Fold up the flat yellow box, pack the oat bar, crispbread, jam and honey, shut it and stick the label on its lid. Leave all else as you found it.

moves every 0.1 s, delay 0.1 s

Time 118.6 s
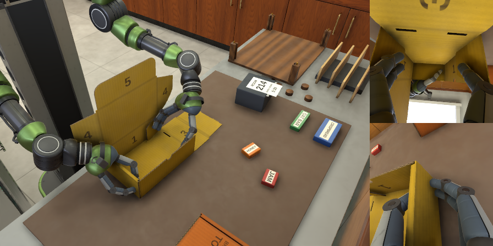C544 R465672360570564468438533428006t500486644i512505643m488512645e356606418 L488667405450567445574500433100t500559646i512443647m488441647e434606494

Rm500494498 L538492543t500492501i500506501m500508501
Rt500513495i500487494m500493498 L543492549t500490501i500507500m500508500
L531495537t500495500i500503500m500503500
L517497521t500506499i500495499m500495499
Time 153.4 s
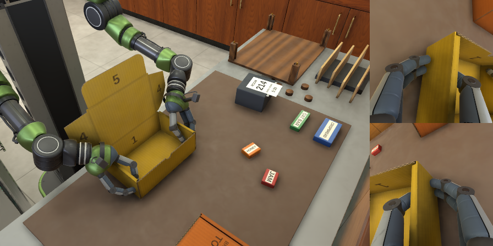C544 R465672360570563468438533428005t500486644i512505643m488511646e356606418 L501670407528569433444455430012t500517644i512490644m488485645e427606498

Rt500519491m500490496 L500500499485493494500i500500503m500496502
Ri500480489 L500501500488495497500i500501502
Rt500517492i500482490m500492496 L499501501489495498500i500503501
Rt500518492m500491496 L499501501489495499500i500505500
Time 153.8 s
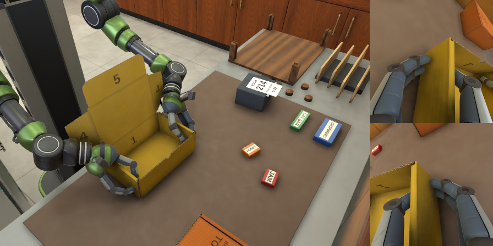C544 R465672360570563468438532428005t500486644i512505643m488511646e356606418 L502670407537556426446448434017t500519645i512490647m488480647e427606499

Rt500519491i500481489m500489496 L498501501488494499500i500505500
L498501501488494499500t500492497i500506497m500507498
L498500501491495499500t500483493i500512493m500514495
Lt500477489i500517490m500520492
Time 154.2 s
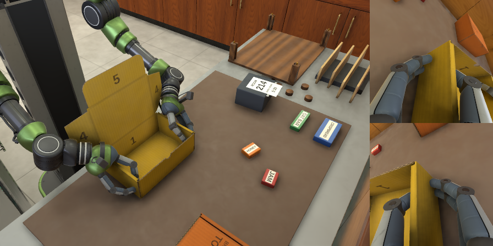C544 R465672360570563468438532428005t500486644i512505643m488512646e356606418 L502670407542546422450440438013t500517645i512494646m488481646e427606498

Li500514493
hold
hold
Rt500510496i500490495m500494498 L499499499501501500500t500489496i500507497m500510497
R500500500t500501500i500499500m500499500 L499498499504503501500t500501500i500501500m500501500
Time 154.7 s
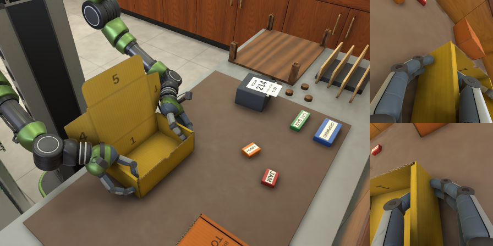C544 R465671360570563468438532428005t500486644i512505643m488512646e356606418 L502670407544544422450439438011t500516644i512496645m488481646e427606499

R500500500t500498500i500501500m500501500 L499498499506504501500t500502500i500499500m500498500
R500500500500499500500t500497500i500502500m500503500 L499498500507504502500t500503500i500497500m500497500
R500500499t500496500i500503500m500504500 L499498500508504502500t500503500i500496500m500496500
R500500499500499500500t500493500i500510501m500508500 L500498500508505502500t500504500i500496500m500496500
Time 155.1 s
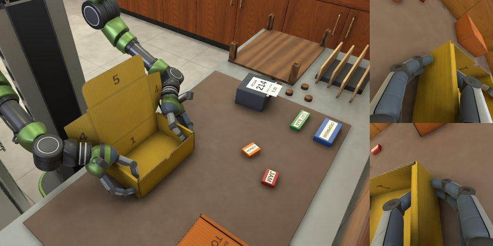C544 R465672360571563468439532428011t500483644i512507643m488514646e356606417 L502670407540550423448443437016t500519644i512493645m488479646e427606499

R500500499i500513502 L500498500508505501500t500501500i500496500m500498500
R500499500501498501500t500497501i500511502 L500497500509505502500i500494500m500501500
R500492502504496509500t500499501i500507502 L499495500514507504500t500500501i500489500m500502500
R499484503508493518500t500499501i500504501m500502500 L499492500520509507500t500502501i500489501m500501500
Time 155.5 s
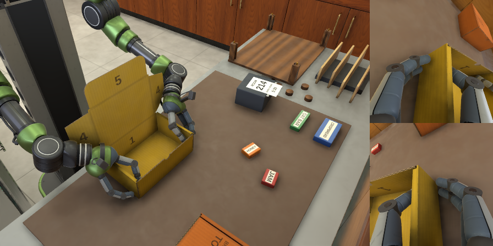C544 R465672360571564470440532427026t500477645i512519645m488521646e357606417 L502670406534558426446448434021t500521644i512488645m488477646e427606498

R498477504509493526500 L499490501525511508500
R497474504509493530500 L499488501528511508500
R495467505508494529500 L499484501529510507500t500501500
R495460504506494526500 L498479501529508506500i500499500
